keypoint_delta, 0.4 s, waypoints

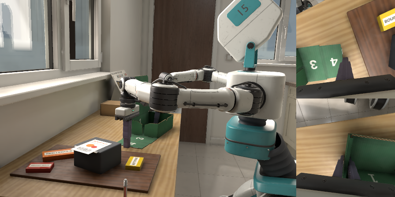R 60 367 1393, -16 99 6, -41 -1 -91, 15. L -78 371 1030, -1 100 -1, -40 -1 -92, 0. Base. Camera 1163, 1 16 99, 100 -3 0

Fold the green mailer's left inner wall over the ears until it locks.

R500513501502500497506501505 L502496506499500499503500507 B500500500
